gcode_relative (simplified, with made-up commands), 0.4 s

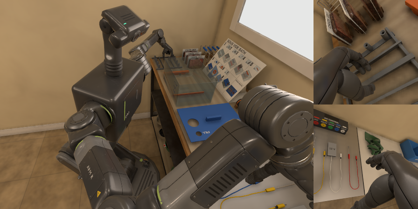R 568 -265 364, 0 0 -100, 100 0 0, 96, tips 15 -12 123, 21 106 124, 4 106 125, -13 107 122, -28 104 102. L 32 836 56, -9 -6 -99, -86 -51 10, 28, tips 15 -25 124, 24 -68 125, 6 -69 125, -10 -40 66, -22 -39 60. Base. Camera 356 -492 719, -21 72 -66, 95 31 4

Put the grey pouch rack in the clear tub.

T2 G91 G1 X-0.1 Y-0.3 Z-22.7 A0.0 B0.0 C-0.2 S28.2
